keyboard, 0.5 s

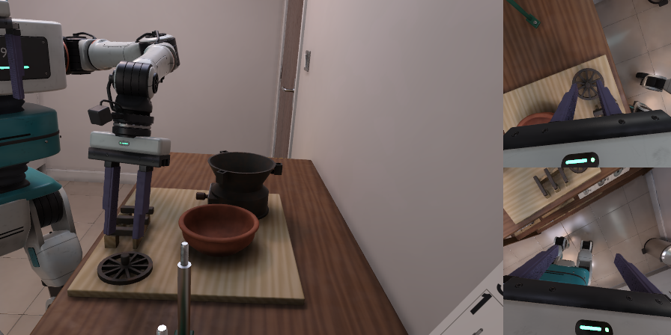R -488 138 707, 0 100 0, -56 0 -83, 128. L -202 338 610, -4 97 -24, -98 0 19, 42. Base. Camera 436, 2 32 95, 100 -7 0

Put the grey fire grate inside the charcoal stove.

L> f50 e1
